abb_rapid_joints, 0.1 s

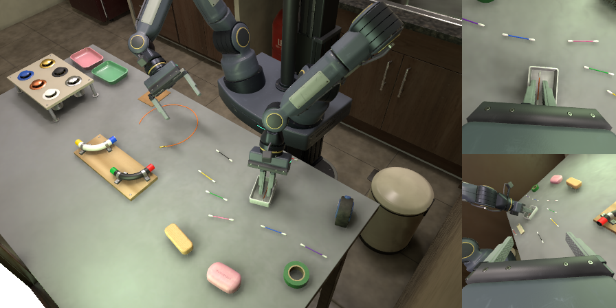R joints -8 19 -5 109 52 56 95, 431 -26 165, 7 86 -50, 85 -31 -43, 110. L joints 48 16 46 129 100 -39 83, 413 306 21, 39 20 -90, 45 -89 0, 12. Torso joints 397. Camera 874 746 901, -41 -52 -75, -73 68 -7
T_ROB_R: MoveAbsJ [-8.4,18.9,-4.8,109.4,52.0,56.4,95.2], vmax, fine, tool0;
T_ROB_R: g_MoveTo 110.0;
T_ROB_L: MoveAbsJ [47.6,15.8,45.8,129.1,99.9,-38.6,83.4], vmax, fine, tool0;
T_ROB_L: g_MoveTo 12.2;
Set_torso [397.1];

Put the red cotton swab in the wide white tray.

T_ROB_L: MoveAbsJ [47.2,13.0,47.1,127.9,105.9,-40.6,81.6], vmax, fine, tool0;
